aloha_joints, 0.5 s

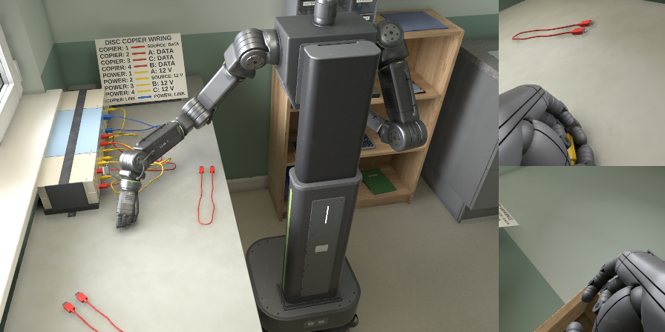R joints -45 8 -6 128 -53 23 41, 334 -104 935, 83 27 -49, 37 40 84, 13, tips 14 21 90, 14 57 91, 6 37 62, -9 34 55, -18 32 51. L joints 23 29 132 82 -54 -49 59, -136 669 799, 0 34 -94, 100 0 0, 0, tips 15 -32 91, 15 -47 92, 5 -37 62, -8 -33 55, -18 -33 50. Torso joints 785. Base. Camera -1160 466 1783, 77 -16 -62, -19 -98 1
[0.400, 0.505, 2.309, 1.428, -0.941, -0.859, 1.035, 0.00, 0.015, -0.032, 0.091, 0.015, -0.047, 0.092, 0.005, -0.037, 0.062, -0.008, -0.033, 0.055, -0.018, -0.033, 0.050, -0.778, 0.133, -0.098, 2.238, -0.920, 0.395, 0.709, 0.16, 0.014, 0.021, 0.090, 0.014, 0.057, 0.091, 0.006, 0.037, 0.062, -0.009, 0.034, 0.055, -0.018, 0.032, 0.051, 0.785, 0.000, 0.000, 0.000]

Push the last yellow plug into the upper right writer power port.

[0.428, 0.450, 2.314, 1.536, -0.881, -0.876, 0.967, 0.00, 0.015, -0.032, 0.091, 0.015, -0.047, 0.092, 0.005, -0.037, 0.063, -0.008, -0.033, 0.055, -0.018, -0.033, 0.051, -0.778, 0.133, -0.099, 2.239, -0.921, 0.394, 0.709, 0.17, 0.014, 0.021, 0.090, 0.014, 0.057, 0.092, 0.006, 0.037, 0.062, -0.009, 0.034, 0.055, -0.018, 0.032, 0.051, 0.785, 0.000, 0.000, 0.000]
